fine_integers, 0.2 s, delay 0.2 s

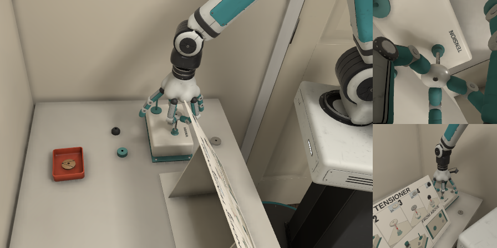R 505 0 898, 3 0 -100, -40 92 -1, 29, tips 0 -23 131, 89 -29 145, 14 19 131, -13 18 131, -89 -29 145. Base. Camera 485 765 1550, -1 -75 -66, -99 -9 12
50488,-7,89828,-6379,30467,-73,2935,0,-2255,13121,8880,-2887,14509,1398,1885,13105,-1259,1805,13149,-8944,-2921,14512,0,0,0

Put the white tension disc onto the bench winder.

50086,-243,89087,-6450,30763,35,1439,0,-967,12207,8890,-2882,14501,593,815,12355,-510,802,12401,-8988,-2936,14474,3,-2,-1
